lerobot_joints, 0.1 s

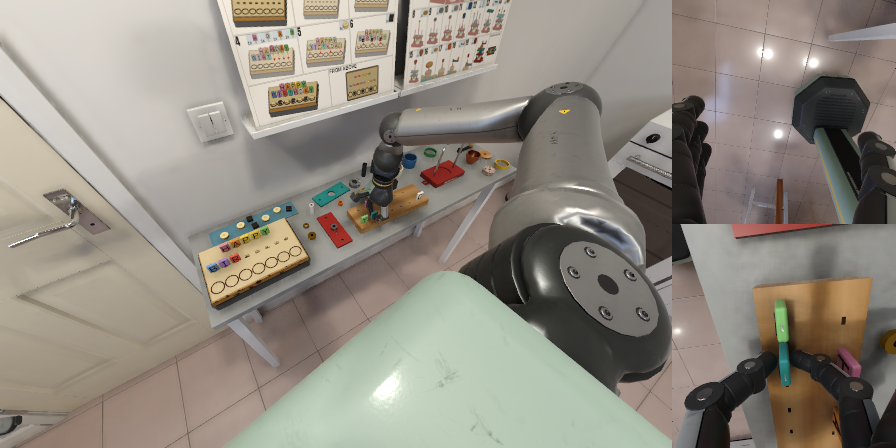R joints 102 73 -123 99 -66 -2 125, 467 -476 50, 5 -1 -100, 99 -16 5, 9, tips 0 -15 145, 23 102 129, 0 12 147, -23 103 129. L joints -9 123 16 134 -69 26 -124, 369 364 261, 0 0 -100, 0 -100 0, 126, tips 0 76 145, 23 -74 147, 0 -74 147, -23 -74 147. Torso joints 739. Base. Head -37 51. Camera 115 -47 661, 50 -38 -77, -61 -80 0
{"right_j1.pos": 102.1, "right_j2.pos": 72.7, "right_j3.pos": -122.7, "right_j4.pos": 99.4, "right_j5.pos": -66.0, "right_j6.pos": -1.7, "right_j7.pos": 124.8, "right_grip.pos": 8, "right_thumb_x.pos": 0.0, "right_thumb_y.pos": -14.8, "right_thumb_z.pos": 144.9, "right_index_x.pos": 23.0, "right_index_y.pos": 102.1, "right_index_z.pos": 129.3, "right_middle_x.pos": 0.0, "right_middle_y.pos": 12.4, "right_middle_z.pos": 146.7, "right_ring_x.pos": -23.0, "right_ring_y.pos": 102.6, "right_ring_z.pos": 128.9, "left_j1.pos": -9.4, "left_j2.pos": 122.7, "left_j3.pos": 15.7, "left_j4.pos": 133.9, "left_j5.pos": -69.1, "left_j6.pos": 25.5, "left_j7.pos": -124.0, "left_grip.pos": 100, "left_thumb_x.pos": 0.0, "left_thumb_y.pos": 75.7, "left_thumb_z.pos": 144.9, "left_index_x.pos": 23.0, "left_index_y.pos": -74.1, "left_index_z.pos": 146.5, "left_middle_x.pos": 0.0, "left_middle_y.pos": -74.1, "left_middle_z.pos": 146.5, "left_ring_x.pos": -23.0, "left_ring_y.pos": -74.1, "left_ring_z.pos": 146.5, "t1.pos": 739.3, "forward.pos": 0.0, "left.pos": 0.0, "turn_left.pos": 0.0, "pan.pos": -37.3, "tilt.pos": 50.6}

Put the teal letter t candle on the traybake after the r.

{"right_j1.pos": 102.2, "right_j2.pos": 72.8, "right_j3.pos": -122.7, "right_j4.pos": 99.5, "right_j5.pos": -66.0, "right_j6.pos": -1.8, "right_j7.pos": 124.7, "right_grip.pos": 0, "right_thumb_x.pos": 0.0, "right_thumb_y.pos": -10.3, "right_thumb_z.pos": 144.9, "right_index_x.pos": 23.0, "right_index_y.pos": 102.2, "right_index_z.pos": 129.2, "right_middle_x.pos": 0.0, "right_middle_y.pos": 7.4, "right_middle_z.pos": 146.7, "right_ring_x.pos": -23.0, "right_ring_y.pos": 102.6, "right_ring_z.pos": 128.8, "left_j1.pos": -9.5, "left_j2.pos": 122.7, "left_j3.pos": 15.8, "left_j4.pos": 133.9, "left_j5.pos": -69.1, "left_j6.pos": 25.5, "left_j7.pos": -124.0, "left_grip.pos": 100, "left_thumb_x.pos": 0.0, "left_thumb_y.pos": 75.7, "left_thumb_z.pos": 144.9, "left_index_x.pos": 23.0, "left_index_y.pos": -74.1, "left_index_z.pos": 146.5, "left_middle_x.pos": 0.0, "left_middle_y.pos": -74.1, "left_middle_z.pos": 146.5, "left_ring_x.pos": -23.0, "left_ring_y.pos": -74.1, "left_ring_z.pos": 146.5, "t1.pos": 739.3, "forward.pos": -0.1, "left.pos": 0.0, "turn_left.pos": 0.0, "pan.pos": -37.3, "tilt.pos": 50.6}
